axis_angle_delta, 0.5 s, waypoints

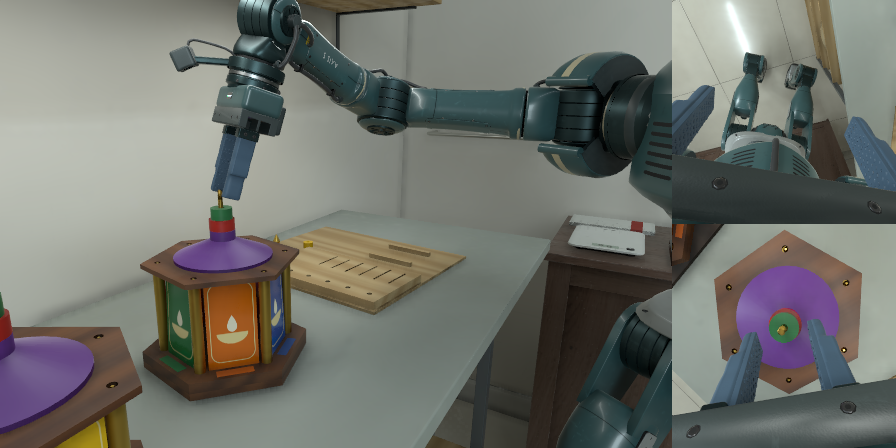R 579 -332 233, 31 0 -95, 0 -100 0, 40. L 352 26 451, 0 0 -100, 0 -100 0, 110. Base. Camera 749 263 345, -46 -85 -26, -88 48 1

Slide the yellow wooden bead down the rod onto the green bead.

right position: -4.5 -5.6 1.5; rotation: -0.02 -0.02 -1.00 11.3; gripper: 3.4
left position: 0.0 0.0 0.0
base: 0.0 0.0 0.0
